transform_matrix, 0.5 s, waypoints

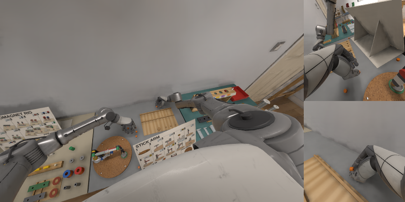R 638 -322 15, -11 53 -84, 98 19 0, 5, tips 16 36 133, 17 65 135, 7 48 68, -11 47 60. L 445 3 121, -31 5 -95, 14 99 0, 11, tips 16 -37 134, 25 -64 135, 7 -64 135, -11 -65 131. Base. Head -24 52. Camera 125 -32 856, 56 -25 -79, -41 -91 0
right matrix: -0.161 0.981 -0.105 0.638 0.824 0.193 0.533 -0.322 0.543 -0.001 -0.839 0.015; gripper: 0.005; thumb: 0.016 0.036 0.133; index: 0.017 0.065 0.135; middle: 0.007 0.048 0.068; ring: -0.011 0.047 0.060
left matrix: -0.941 0.140 -0.309 0.445 0.133 0.990 0.045 0.003 0.312 0.002 -0.950 0.121; gripper: 0.011; thumb: 0.016 -0.037 0.134; index: 0.025 -0.064 0.135; middle: 0.007 -0.064 0.135; ring: -0.011 -0.065 0.131
base: 0.000 0.000 0.000
head: -0.420 0.908

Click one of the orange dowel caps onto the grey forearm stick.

right matrix: -0.163 0.981 -0.105 0.637 0.824 0.194 0.532 -0.322 0.542 0.000 -0.840 0.020; gripper: 0.020; thumb: 0.014 0.024 0.134; index: 0.016 0.072 0.135; middle: 0.007 0.048 0.078; ring: -0.011 0.044 0.070
left matrix: -0.941 0.140 -0.308 0.445 0.133 0.990 0.045 0.003 0.312 0.001 -0.950 0.122; thumb: 0.017 -0.037 0.134
